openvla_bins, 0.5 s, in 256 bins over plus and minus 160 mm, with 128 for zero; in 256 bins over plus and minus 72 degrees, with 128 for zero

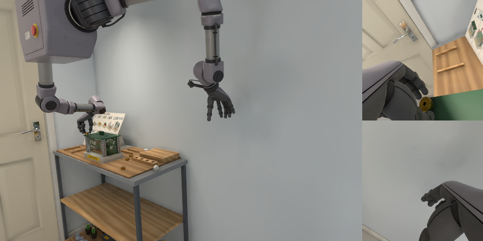R 158 -16 1016, 4 99 14, 66 -13 74, 96, tips 15 -12 123, 26 105 124, 5 106 125, -16 106 122, -40 102 103. L -633 74 1536, 4 99 15, 96 0 -28, 30, tips 15 -24 124, 22 -69 125, 5 -69 125, -11 -40 66, -27 -38 59. Base. Camera 453, -4 -99 -14

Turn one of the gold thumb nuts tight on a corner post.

128 128 128 128 128 128 255 128 128 128 128 128 128 128 128 128 128 128 128 128 128 128 128 131 128 128 121 127 53 128 127 128 128 130 128 128 128 128 128 128 128 128 128 128 128 128 128
